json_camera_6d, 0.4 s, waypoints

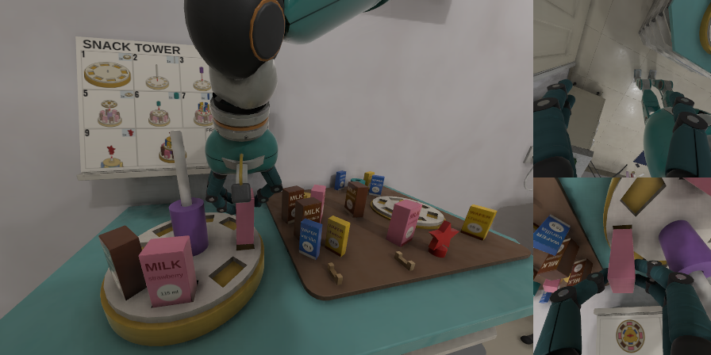R -38 41 307, -6 67 74, -99 5 -13, 25, tips 0 -21 144, 12 21 146, -12 21 146. L -384 -23 -124, 0 95 31, 82 -18 54, 126, tips 0 75 145, 12 -74 147, -12 -74 147. Base. Head -35 18. Camera 262, 0 -95 -31
{"right": {"position": [-0.038, 0.041, 0.307], "rotation": [0.129, 0.739, -0.661, -0.989, 0.053, -0.135], "gripper": 0.025, "thumb": [0.000, -0.021, 0.144], "index": [0.012, 0.021, 0.146], "middle": [-0.012, 0.021, 0.146]}, "left": {"position": [-0.384, -0.023, -0.124], "rotation": [-0.572, -0.256, 0.779, 0.820, -0.177, 0.544], "gripper": 0.126, "thumb": [0.000, 0.075, 0.145], "index": [0.012, -0.074, 0.147], "middle": [-0.012, -0.074, 0.147]}, "base": [0.000, 0.000, 0.000], "head": [-0.607, 0.314]}

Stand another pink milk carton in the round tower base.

{"right": {"position": [-0.039, 0.045, 0.310], "rotation": [0.134, 0.738, -0.662, -0.989, 0.061, -0.132], "gripper": 0.010, "thumb": [0.000, -0.008, 0.140], "index": [0.012, 0.011, 0.143], "middle": [-0.012, 0.010, 0.143]}, "left": {"position": [-0.384, -0.023, -0.123], "rotation": [-0.572, -0.271, 0.774, 0.820, -0.181, 0.543], "gripper": 0.126, "thumb": [0.000, 0.075, 0.145], "index": [0.012, -0.074, 0.147], "middle": [-0.012, -0.074, 0.147]}, "base": [0.000, 0.000, 0.000], "head": [-0.605, 0.314]}
